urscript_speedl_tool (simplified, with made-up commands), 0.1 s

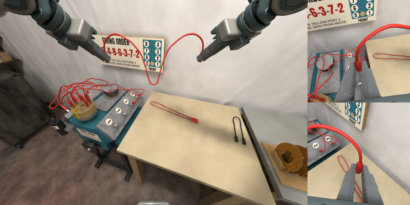R 205 142 460, -25 71 66, 94 1 35, 14. L -205 140 457, 23 71 67, 94 1 -34, 14. Base. Head 0 40. Camera 571, 0 65 76, 100 0 0

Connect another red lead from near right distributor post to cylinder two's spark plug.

right: speedl(in_tool([0.000, -0.005, -0.003, 0.00, 0.00, 0.00]), a=5)
right: rq_move(254)
left: speedl(in_tool([-0.002, -0.002, -0.004, 0.00, 0.00, 0.00]), a=5)
left: rq_move(255)
set_base([-0.025, 0.105, -0.07])
set_head([0.00, 0.00])
